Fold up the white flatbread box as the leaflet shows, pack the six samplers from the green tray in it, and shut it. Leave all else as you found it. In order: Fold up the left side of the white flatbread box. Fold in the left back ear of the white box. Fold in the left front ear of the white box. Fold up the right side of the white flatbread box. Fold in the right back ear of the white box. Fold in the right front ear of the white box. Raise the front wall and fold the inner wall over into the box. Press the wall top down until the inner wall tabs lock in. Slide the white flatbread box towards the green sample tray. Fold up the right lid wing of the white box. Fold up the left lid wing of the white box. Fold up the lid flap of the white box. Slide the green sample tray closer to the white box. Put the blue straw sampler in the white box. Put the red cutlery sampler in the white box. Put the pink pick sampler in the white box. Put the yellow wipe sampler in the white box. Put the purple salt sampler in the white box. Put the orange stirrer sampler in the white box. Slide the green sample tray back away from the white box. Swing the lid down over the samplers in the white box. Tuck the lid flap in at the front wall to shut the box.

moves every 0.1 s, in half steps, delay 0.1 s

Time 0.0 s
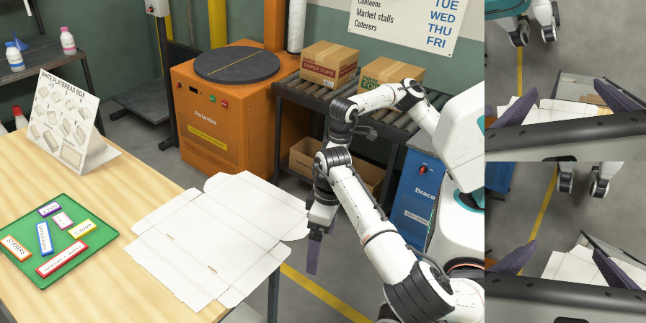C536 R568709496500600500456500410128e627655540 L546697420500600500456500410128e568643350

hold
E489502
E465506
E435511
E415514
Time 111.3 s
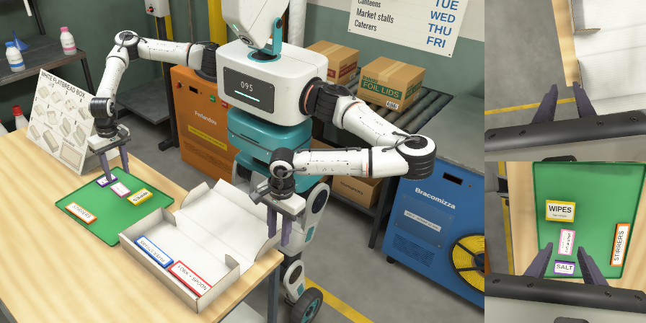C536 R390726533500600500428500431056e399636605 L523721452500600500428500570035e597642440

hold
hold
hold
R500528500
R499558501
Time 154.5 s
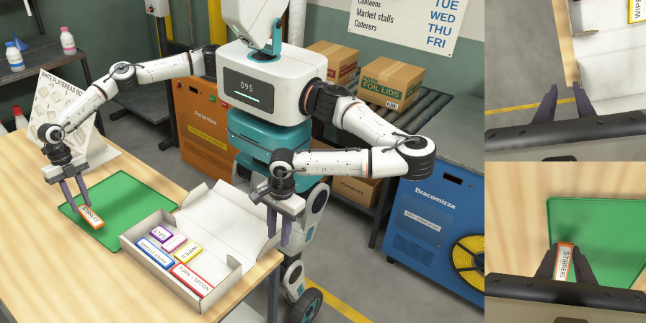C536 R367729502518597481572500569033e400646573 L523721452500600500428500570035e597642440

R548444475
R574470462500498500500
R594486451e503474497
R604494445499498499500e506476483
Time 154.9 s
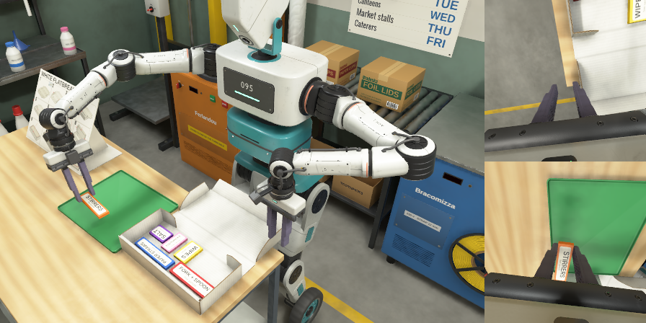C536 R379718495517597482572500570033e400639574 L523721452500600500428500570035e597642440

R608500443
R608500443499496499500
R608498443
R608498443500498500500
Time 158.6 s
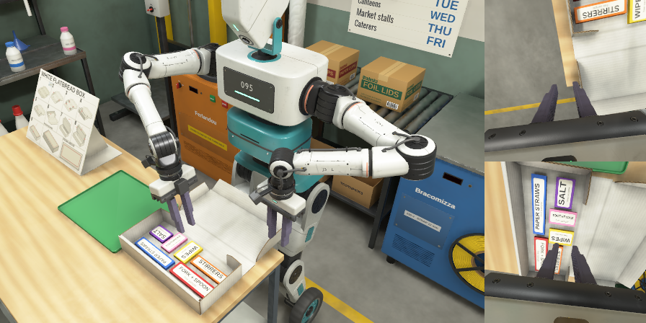C536 R454721470514598486567501575029e416629544 L523721452500600500428500570035e597642440

R441518604508498506500
R441518607508498509500
R441518607508498509500
R439518605510498507500
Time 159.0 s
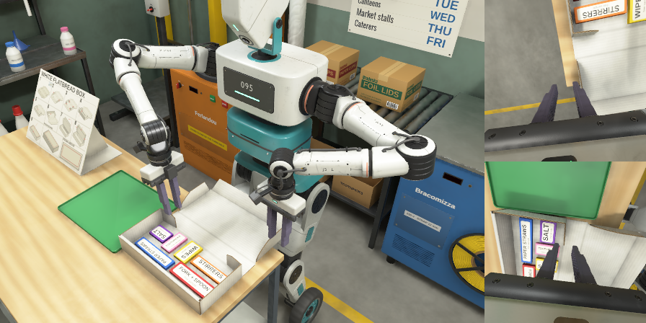C536 R441725493509599491566501575029e407626561 L523721452500600500428500570035e597642440

R439518605510498507500
R441518607510498507500
R442518605510498507500e475514594
R441518604507498507500e478538602
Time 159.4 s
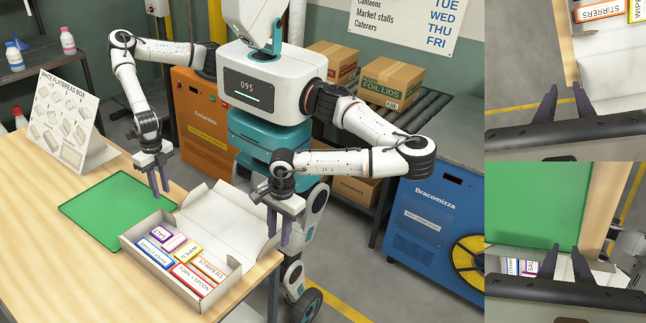C536 R428728516504600496564501576029e401627581 L523721452500600500428500570035e597642440

R445516597507498507500e485542601
R466510561e495532559
hold
hold
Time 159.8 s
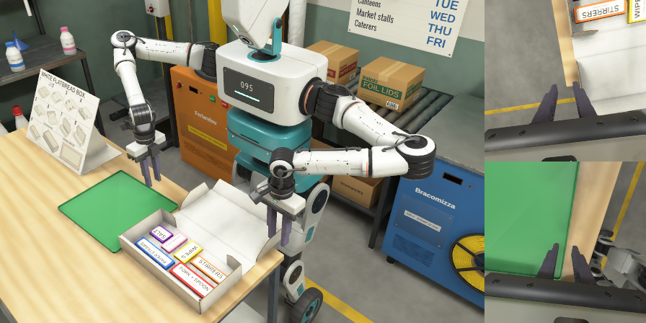C536 R421731530501600499564501577029e399633596 L523721452500600500428500570035e597642440

R500500497501500501500
hold
R499502501
R500518503500502500500
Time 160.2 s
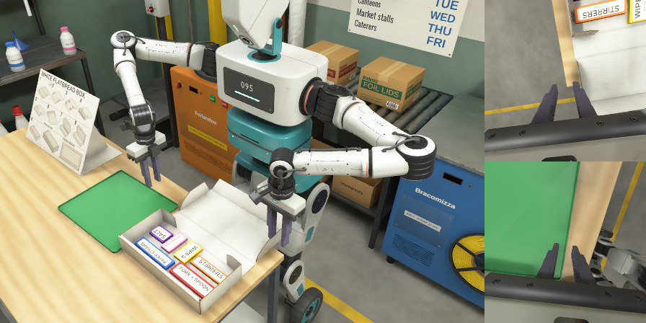C536 R421731530500600499564500577029e399633595 L523721452500600500428500570035e597642440

R500536506503504500500e496526493
R500542506503506500500e494534497
R500540506500506500470e497528497
R500530503e499520499
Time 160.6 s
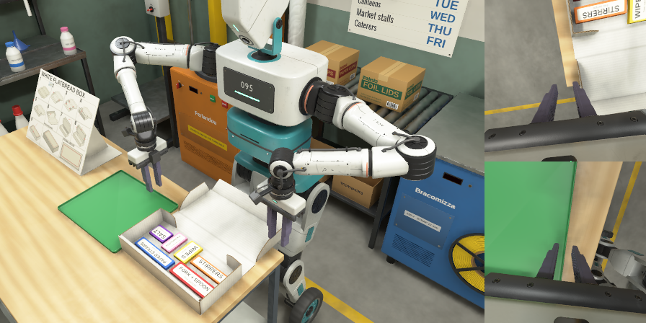C536 R421739531500600501567499575029e398639594 L523721452500600500428500570035e597642440

R500518500e500512494
R500508500
R497502500
R485500492
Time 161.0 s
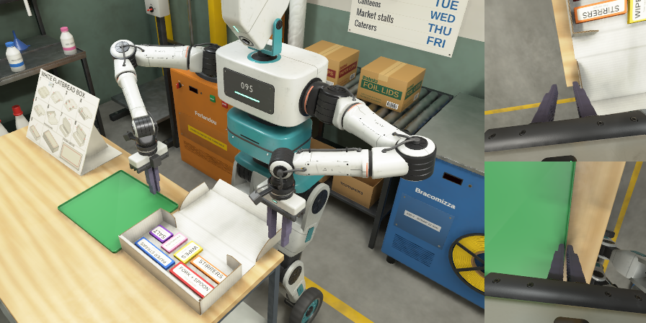C536 R421742531500600500567500575003e398640594 L523721452500600500428500570035e597642440

R471500483500498500500
R464500479500496500500
R463500477500496500500
R463500477500496500500
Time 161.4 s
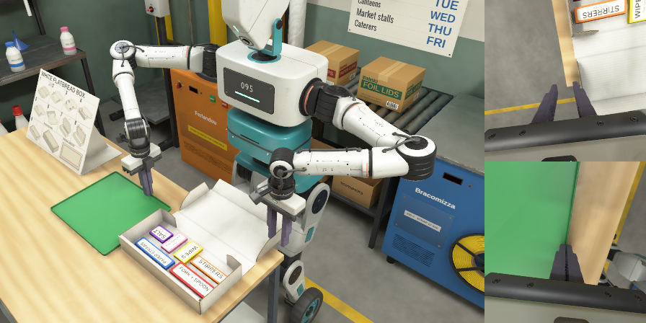C536 R413742527500600501565499576002e398641592 L523721452500600500428500570035e597642440

R461500476
R457500471499498501500
R456500467
R455500463
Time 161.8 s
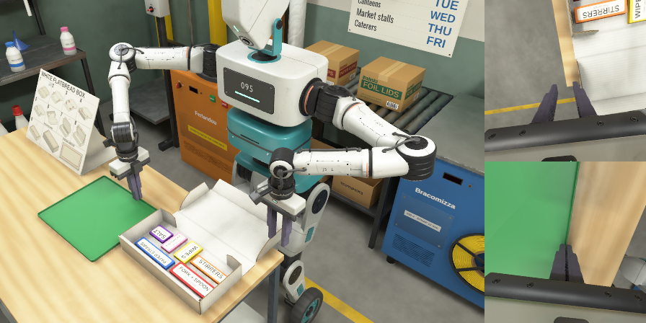C536 R404742521500600501564499577002e398642588 L523721452500600500428500570035e597642440

R453500461e503500465
R452500460499498501500
R451500461
R451500461
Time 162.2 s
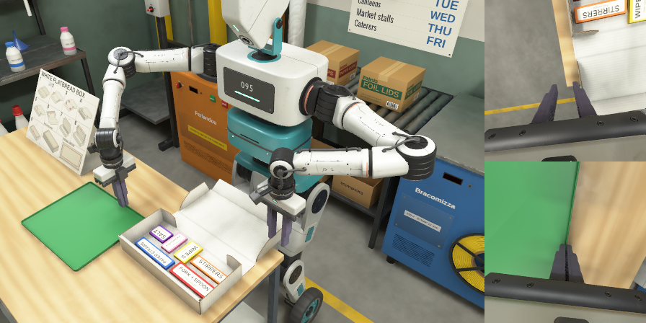C536 R394742512500600501563499577002e399643580 L523721452500600500428500570035e597642440

R452500460
R452500460
R453500461
R453500461500498503500
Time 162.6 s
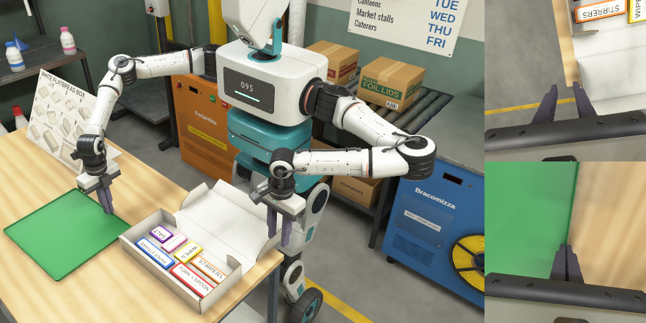C536 R383742503501600500563499577002e401646571 L523721452500600500428500570035e597642440

R456500464500498503521
R471500478
hold
hold
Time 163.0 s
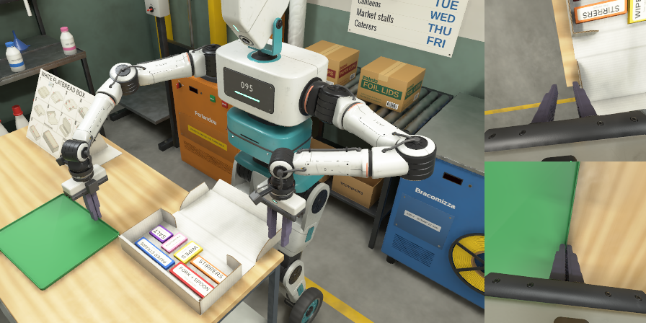C536 R377742498500600500562500578016e403649564 L523721452500600500428500570035e597642440

R499500501
R499500501500500500500
hold
hold
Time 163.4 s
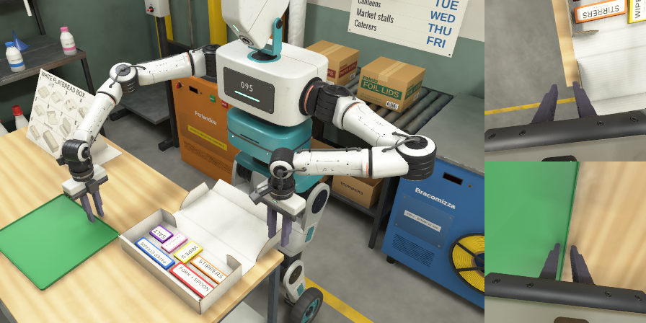C536 R377742499500600500563500578023e403649564 L523721452500600500428500570035e597642440

hold
R499458499 L490500551504500496540
R499416499 L476498601510498490540
R500404497499496501500 L473498621512498489540
R504416496499490501516 L474498619513498488540e392490475
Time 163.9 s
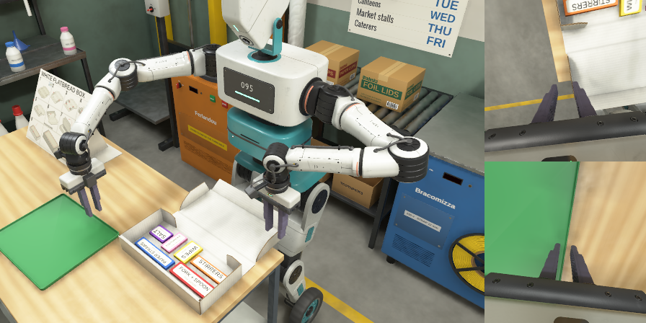C536 R377730498499600500562500578023e402641567 L520720466504600505428500569035e584641435

R509440486494476505500 L473498618513498488540e382490481
R516466477488458511500 L473498618513498488540e377496491
R521488470485444514500 L473500621515498489540e377504502
R524496464481438515500 L471500616513496491540
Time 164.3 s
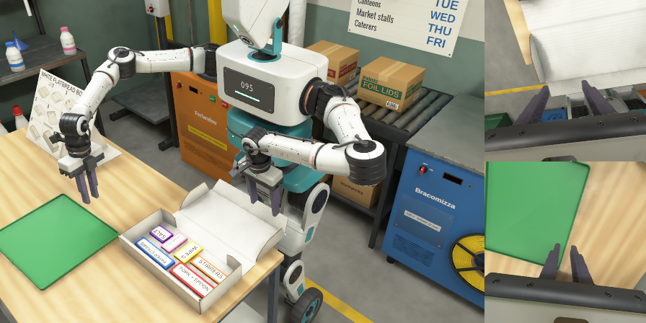C536 R380719495494600493542509590031e401637572 L514720491514598514427501568078e556640433

R526500463480436516500 L473512604509496495535
R527502461480434516500e493504525 L477528592
R528502463481434515500e495504521 L480546576498500504500
R528500463481436515500 L484560559495500507500
